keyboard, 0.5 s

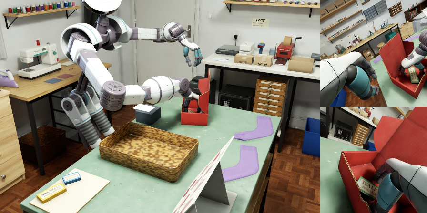R 209 820 1729, 2 100 2, 88 -2 48, 74, tips 21 6 153, 30 101 155, 6 101 155. L 215 567 1964, 10 98 -17, -83 18 53, 20, tips 21 -38 153, 30 -78 154, 6 -79 154. Base. Camera 843, 0 41 91, 100 0 0

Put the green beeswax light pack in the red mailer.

R> r1 z21 thumb -1 -1 1 index 0 7 0 middle 0 8 0
